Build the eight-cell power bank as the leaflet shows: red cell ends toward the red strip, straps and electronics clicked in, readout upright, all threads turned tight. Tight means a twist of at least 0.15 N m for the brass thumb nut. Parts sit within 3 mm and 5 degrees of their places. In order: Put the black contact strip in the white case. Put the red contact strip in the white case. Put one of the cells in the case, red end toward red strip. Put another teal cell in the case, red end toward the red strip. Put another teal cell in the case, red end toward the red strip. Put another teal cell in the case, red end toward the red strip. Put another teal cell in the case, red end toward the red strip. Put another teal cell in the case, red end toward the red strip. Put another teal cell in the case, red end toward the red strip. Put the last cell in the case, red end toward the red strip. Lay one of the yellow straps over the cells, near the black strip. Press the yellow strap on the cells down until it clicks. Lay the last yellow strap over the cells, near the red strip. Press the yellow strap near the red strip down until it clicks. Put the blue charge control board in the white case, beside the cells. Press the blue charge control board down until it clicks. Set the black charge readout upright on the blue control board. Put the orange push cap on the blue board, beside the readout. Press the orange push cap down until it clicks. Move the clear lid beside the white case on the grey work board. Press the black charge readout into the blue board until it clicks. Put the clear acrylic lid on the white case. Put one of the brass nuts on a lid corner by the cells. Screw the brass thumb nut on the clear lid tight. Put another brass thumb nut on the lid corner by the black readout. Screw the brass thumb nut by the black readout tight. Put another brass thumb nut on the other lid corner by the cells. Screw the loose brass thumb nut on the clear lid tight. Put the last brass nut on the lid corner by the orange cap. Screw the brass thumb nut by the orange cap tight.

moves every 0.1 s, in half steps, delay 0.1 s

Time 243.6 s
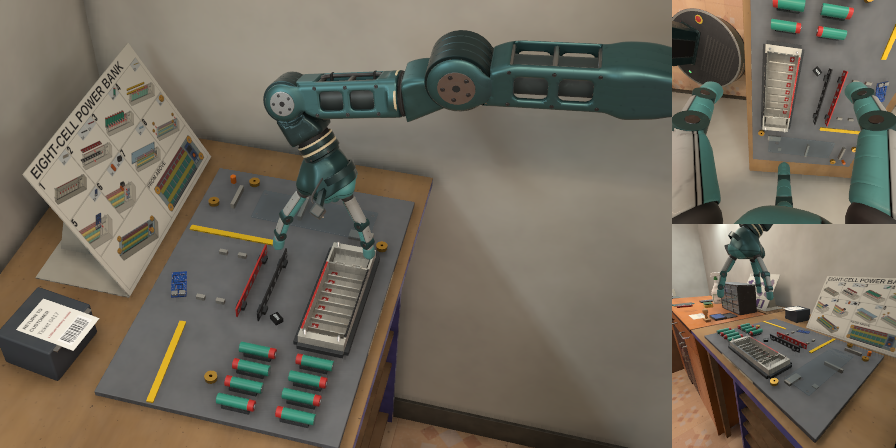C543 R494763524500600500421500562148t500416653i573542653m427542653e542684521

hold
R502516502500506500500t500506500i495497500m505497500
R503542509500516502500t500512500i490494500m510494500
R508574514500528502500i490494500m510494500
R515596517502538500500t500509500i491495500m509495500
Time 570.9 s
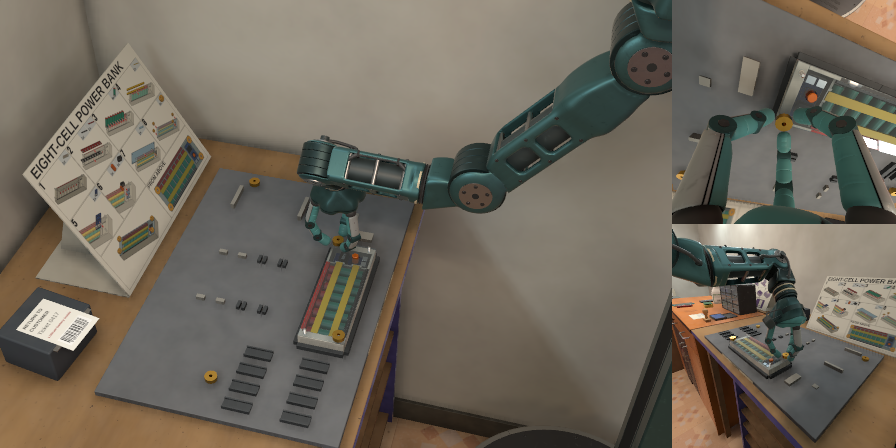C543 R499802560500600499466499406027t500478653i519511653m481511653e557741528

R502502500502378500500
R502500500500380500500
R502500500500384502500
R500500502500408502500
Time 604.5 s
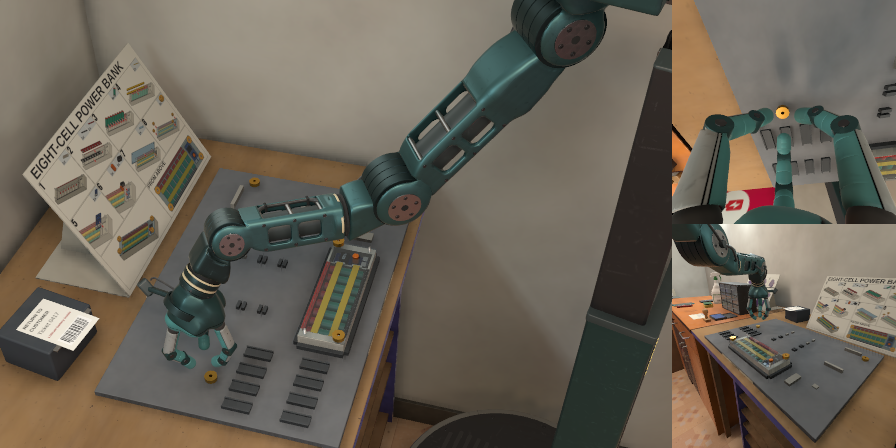C543 R444799488501600500583499556030t500477652i520512652m480512652e522734515

hold
hold
hold
hold
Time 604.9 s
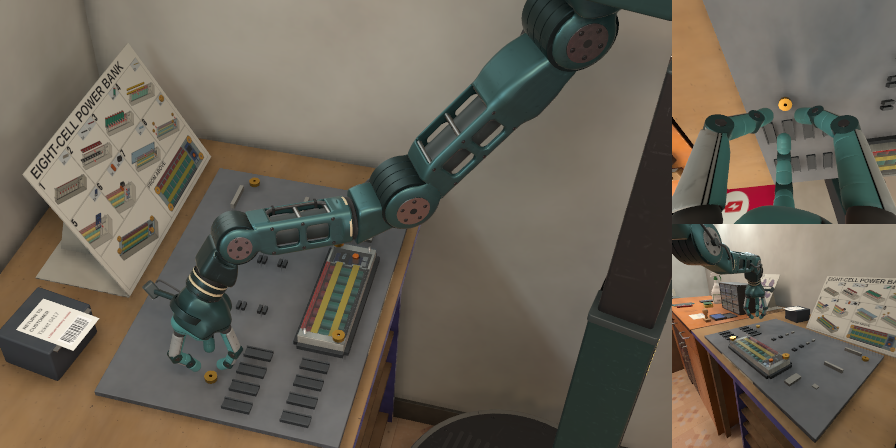C543 R446798486500600500582500557030t500477652i520512652m480512652e523734514

hold
hold
hold
hold
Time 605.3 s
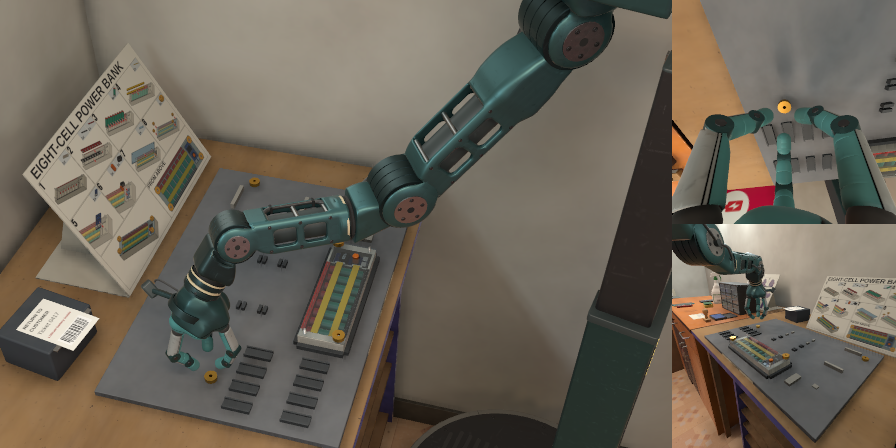C543 R445798487500600500582500557030t500477652i520512652m480512652e523734515

R498506502
R498512502
R500512500
R502506500
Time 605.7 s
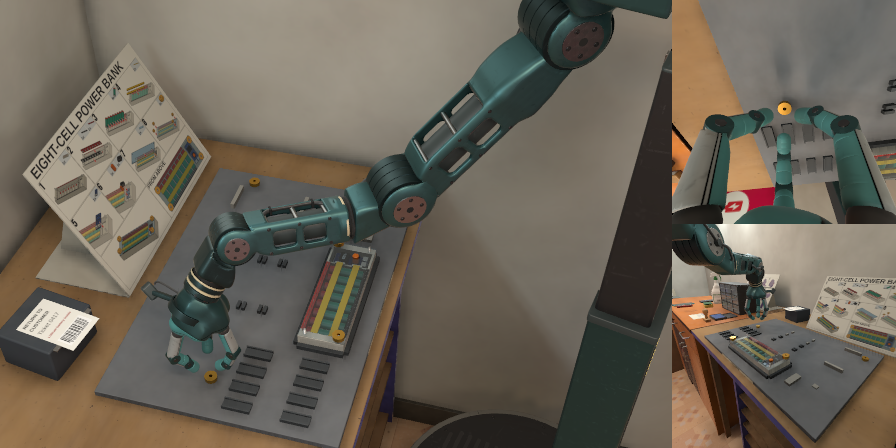C543 R445800487500600500582500557030t500477652i520512652m480512652e523734515

hold
hold
hold
R502522500
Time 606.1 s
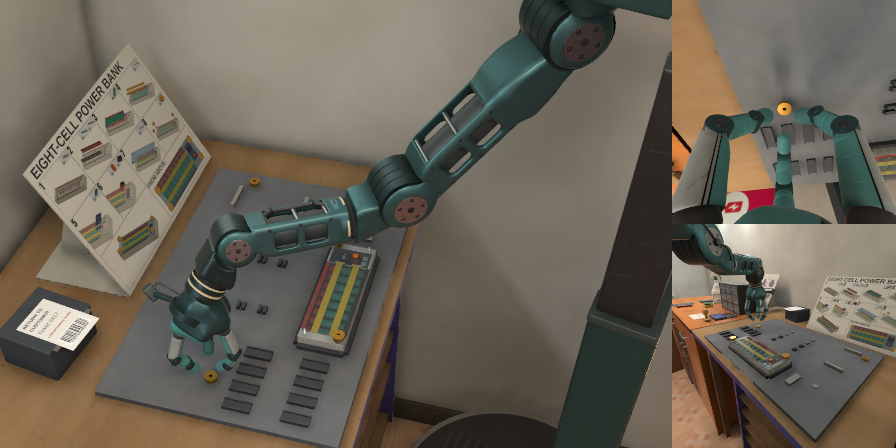C543 R445800487500600500582500557030t500477652i520512652m480512652e523734515

R502544500
R504552501
R500544500
R500528500
